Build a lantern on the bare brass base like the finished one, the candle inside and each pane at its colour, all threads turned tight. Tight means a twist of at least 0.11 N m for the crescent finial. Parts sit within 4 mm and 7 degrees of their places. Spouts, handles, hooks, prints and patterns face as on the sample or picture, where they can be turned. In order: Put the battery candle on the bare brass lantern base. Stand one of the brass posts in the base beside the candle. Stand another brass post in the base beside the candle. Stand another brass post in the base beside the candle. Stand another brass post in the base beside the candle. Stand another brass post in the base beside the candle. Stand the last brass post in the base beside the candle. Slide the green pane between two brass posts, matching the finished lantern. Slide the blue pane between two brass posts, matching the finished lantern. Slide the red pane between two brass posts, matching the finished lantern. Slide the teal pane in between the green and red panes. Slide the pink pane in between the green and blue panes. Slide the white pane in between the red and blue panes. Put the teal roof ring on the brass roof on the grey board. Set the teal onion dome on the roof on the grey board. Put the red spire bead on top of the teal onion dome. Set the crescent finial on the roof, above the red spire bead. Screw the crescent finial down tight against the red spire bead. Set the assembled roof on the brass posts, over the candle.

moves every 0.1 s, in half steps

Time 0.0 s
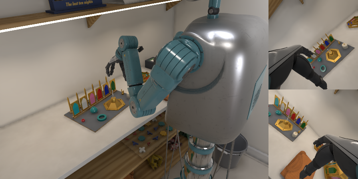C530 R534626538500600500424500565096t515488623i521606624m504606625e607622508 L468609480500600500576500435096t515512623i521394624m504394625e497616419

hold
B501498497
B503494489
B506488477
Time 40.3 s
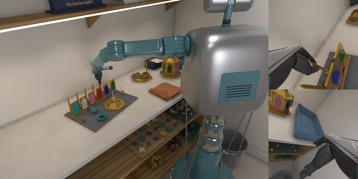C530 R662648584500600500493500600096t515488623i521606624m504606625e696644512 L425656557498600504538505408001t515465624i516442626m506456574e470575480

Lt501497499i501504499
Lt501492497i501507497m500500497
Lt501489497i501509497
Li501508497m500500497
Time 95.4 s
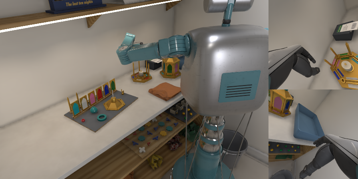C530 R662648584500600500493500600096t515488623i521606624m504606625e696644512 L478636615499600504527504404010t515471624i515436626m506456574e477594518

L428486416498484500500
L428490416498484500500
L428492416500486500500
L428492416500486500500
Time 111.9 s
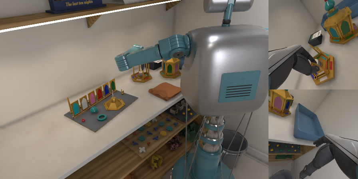C530 R662648584500600500493500600096t515488623i521606624m504606625e696644512 L505653604502600507486507401003t516467625i516442626m506455563e476601508

Lt500505500i499493499m500502503
Lt500503500i499495500m500503505
Lt499501500i499496500m500501507
Lt499500500m500500504
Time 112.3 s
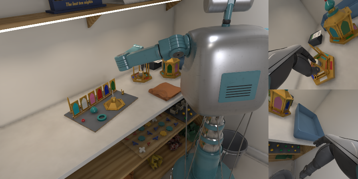C530 R662648584500600500493500600096t515488623i521606624m504606625e696644512 L505653604502600507486507401008t516470625i516437626m507458567e476601508

Lm500500503
Lm500500502
Lm500500502
Lm500500502
Lm500500502
L500492500t500501500m500500502
L500480500
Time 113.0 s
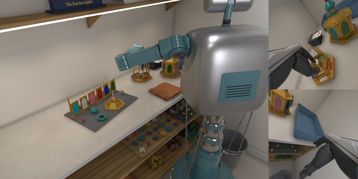C530 R662648584500600500493500600096t515488623i521606624m504606625e696644512 L505652604502600507486507401008t515470625i515436626m507458573e476600508

L500462500m500499502
L500444500
L493440495500498500500
L484450486500492500500
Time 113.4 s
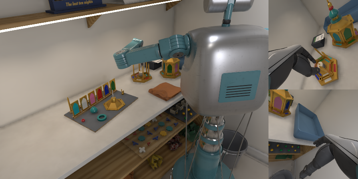C530 R662648584500600500493500600096t515488623i521606624m504606625e696644512 L504640603502600507487507401010t515471625i515436626m507457574e474597508

L464464469500482500500
L442474452500474498500
L425480438500470500500
L420484433498468500500
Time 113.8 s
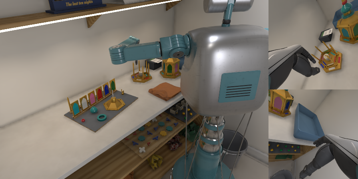C530 R662648584500600500493500600096t515488623i521606624m504606625e696644512 L491635592500600507507507400010t515471625i515436626m507457574e470585497

L420488433498468500500
L420492433500466500500
L418494431500466500500e509420445
L418494431498466500500
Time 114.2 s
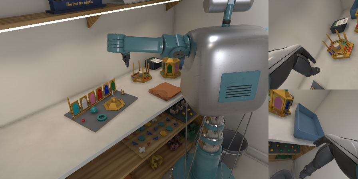C530 R662648584500600500493500600096t515488623i521606624m504606625e696644512 L473633577499600507531507405010t515471625i515436626m507457574e470566483

L418496433498466500500
L418496433498468500500
L418498433500468500500
L418498431500466500500
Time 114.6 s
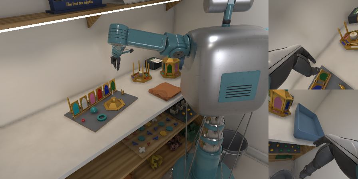C530 R662648584500600500493500600096t515488623i521606624m504606625e696644512 L455633562498600506554507416010t515471625i515436626m507457574e474555474

L418498431498466500500
L418500433498466500500
L418502433500466502500
L418502433498468502500
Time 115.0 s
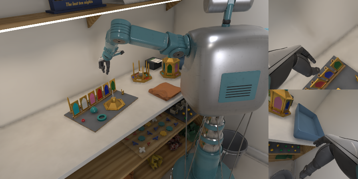C530 R662648584500600500493500600096t515488623i521606624m504606625e696644512 L439632549497600505571506430010t515471625i515436626m507457574e477550469

L418502433498468500500
L418502433500466500500
L418504433500466500500
L420504433498466500500
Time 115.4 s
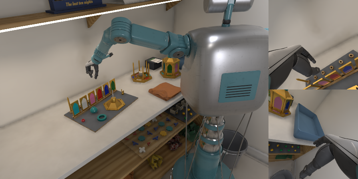C530 R662648584500600500493500600096t515488623i521606624m504606625e696644512 L419633532496600504588505453010t515471625i515436626m507457574e478548468

L420506431498466502500
L418508433498468502500
L418508433500468502500
L418510433500466500500
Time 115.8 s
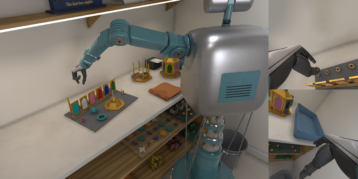C530 R662648584500600500493500600096t515488623i521606624m504606625e696644512 L404635519495600502596505473010t515471625i515436626m507457574e476551469

L420514435498466500500
L422516437498468502500
L433522445500472502500
L451528459500478502500
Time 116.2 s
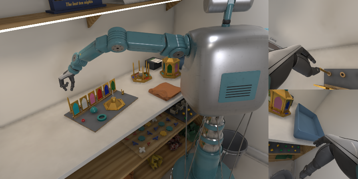C530 R662648584500600500493500600096t515488623i521606624m504606625e696644512 L386639505495600501600505498010t515471625i515436626m507457574e473560474

L471530476498486502500
L487528490
L496520497500498500500
hold
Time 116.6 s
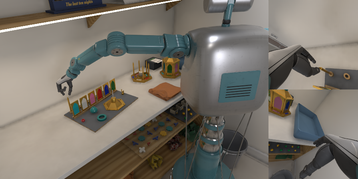C530 R662648584500600500493500600096t515488623i521606624m504606625e696644512 L384644502495600500600505503010t515471625i515436626m507457574e471566477

hold
hold
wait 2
L500512500
L502526500
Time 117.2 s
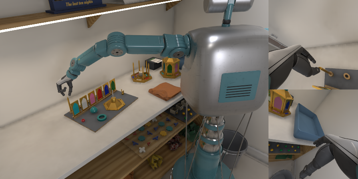C530 R662648584500600500493500600096t515488623i521606624m504606625e696644512 L384646502495600500600505503010t515471625i515436626m507457574e471566477

L502542500498498500500
L500548500
L500540500
L500528500
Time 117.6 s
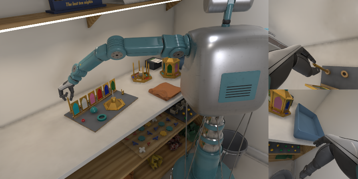C530 R662648584500600500493500600096t515488623i521606624m504606625e696644512 L384654503495600499600505503010t515471625i515436626m507457574e470571480

L500514500
hold
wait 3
Lt500494500i500506500
hold
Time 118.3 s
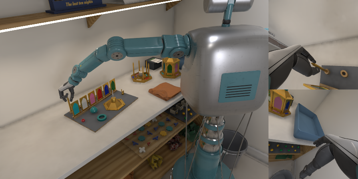C530 R662648584500600500493500600096t515488623i521606624m504606625e696644512 L384656503495600499600505503006t515469625i515438626m507457574e470572481

Lt500494500i501507500
Lt500494500i501507500
Lt500495500i501507500
Lt500497499i500504499
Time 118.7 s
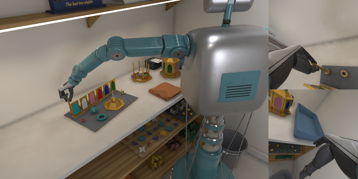C530 R662648584500600500493500600096t515488623i521606624m504606625e696644512 L384655502495600499600505503000t515465625i516443627m507457574e470572481

Lt500494497i501507496m500500498
L500502500t501489495i502510495m500500497
Lt502487495
Lt502487496i502511496m500500497
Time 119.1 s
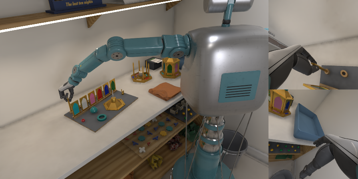C530 R662648584500600500493500600096t515488623i521606624m504606625e696644512 L384656502495600499600505503000t515464624i516444625m507456571e470573481

Lt501488497m500500497
Lt501489497m500500497
Lm500500497
L500498500
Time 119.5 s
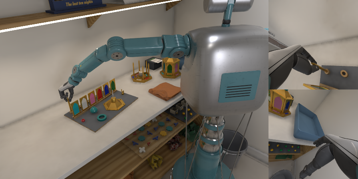C530 R662648584500600500493500600096t515488623i521606624m504606625e696644512 L384656502495600499600505503000t515464624i516444626m507456568e470573481

L500496500m500500497
L500490500
L500482500m500500497
L502470502500502500500
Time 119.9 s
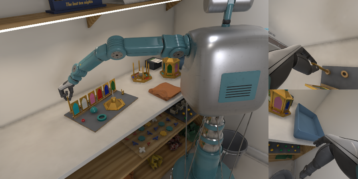C530 R662648584500600500493500600096t515488623i521606624m504606625e696644512 L384653503495600499600505503000t515464624i516444626m507456565e470571480

L507458505500504500500
L516448514500508500500m500499498
L525440525500510500500
L537438537500514500500
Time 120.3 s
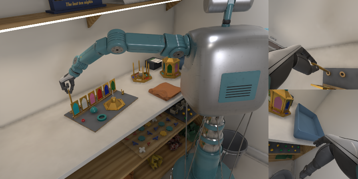C530 R662648584500600500493500600096t515488623i521606624m504606625e696644512 L388641507494600499600506497000t515464624i516444626m507455563e472563476

L550440549500518500500
L559446558502520500500
L566454565500520498500e517462478
L571462572500520498500
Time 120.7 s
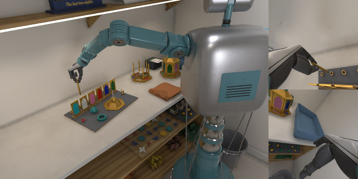C530 R662648584500600500493500600096t515488623i521606624m504606625e696644512 L401630520494600500598506482000t515464624i516444626m507455563e476552471

L573468574500520498500
L575476574500520500500
L575478574500520500500
L575480576502520498500
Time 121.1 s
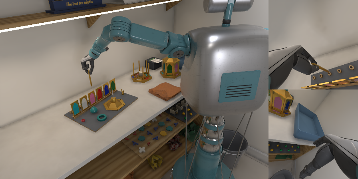C530 R662648584500600500493500600096t515488623i521606624m504606625e696644512 L418625536494600501595506468000t515464624i516444626m507455563e477548470

L575484576500520498500
L577488577500520498500
L577488577500520500500
L577490575500520500500
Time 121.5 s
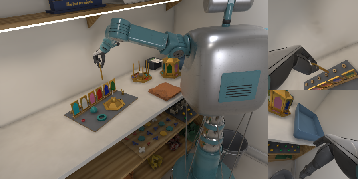C530 R662648584500600500493500600096t515488623i521606624m504606625e696644512 L434622553494600502589506454000t515464624i516444626m507455563e476549473

L577492575500520498500
L575496576500520498500
L574498578500520500500
L576500579502520500500
